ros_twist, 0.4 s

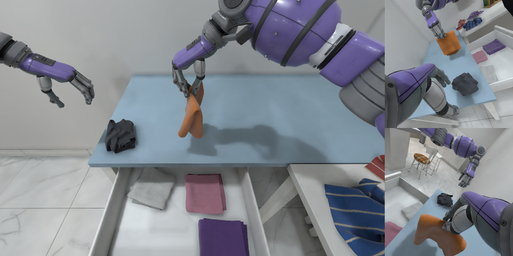R 565 10 1027, 0 0 -100, -2 100 0, 3, tips 16 34 125, 23 52 126, 4 52 126, -13 47 122. L 571 351 987, 0 0 -100, -26 97 0, 60, tips 15 -9 124, 21 -84 125, 4 -84 125, -13 -85 122. Base. Head 0 46. Camera 177 0 1279, 70 0 -72, 0 -100 0

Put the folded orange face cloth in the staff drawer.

right_twist: {linear: {x: 0.000, y: 0.000, z: 0.000}, angular: {x: 0.00, y: 0.00, z: 0.00}}
right_gripper: {position: 0.000}
right_thumb: {thumb_x: 0.000, thumb_y: 0.000, thumb_z: 0.000}
right_index: {index_x: 0.000, index_y: 0.000, index_z: 0.000}
right_middle: {middle_x: 0.000, middle_y: 0.000, middle_z: 0.000}
right_ring: {ring_x: 0.000, ring_y: 0.000, ring_z: 0.000}
left_twist: {linear: {x: 0.000, y: 0.000, z: 0.000}, angular: {x: 0.00, y: 0.00, z: 0.00}}
left_gripper: {position: 0.059}
left_thumb: {thumb_x: 0.000, thumb_y: 0.000, thumb_z: 0.000}
left_index: {index_x: 0.000, index_y: 0.000, index_z: 0.000}
left_middle: {middle_x: 0.000, middle_y: 0.000, middle_z: 0.000}
left_ring: {ring_x: 0.000, ring_y: 0.000, ring_z: 0.000}
cmd_vel: {linear: {x: -0.154, y: 0.046}, angular: {z: 0.003}}
head: {pan: 0.00, tilt: 0.00}
